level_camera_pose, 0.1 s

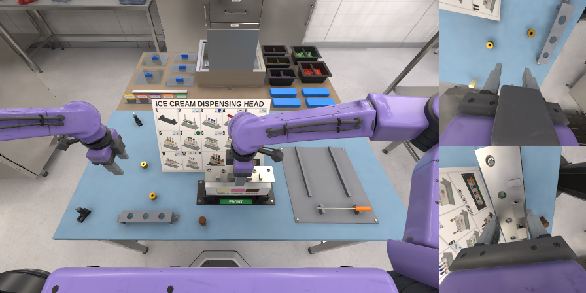R 62 530 268, 0 100 0, -1 0 -100, 56. L -321 519 296, 0 100 0, 0 0 -100, 47. Base. Head 0 55. Camera 695, 0 82 57, 100 0 0
R516632317500600500499500400056 L420630324500600500500500400047 B500500500 E500500

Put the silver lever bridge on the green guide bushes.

R516635317500600500499500400046 E500499
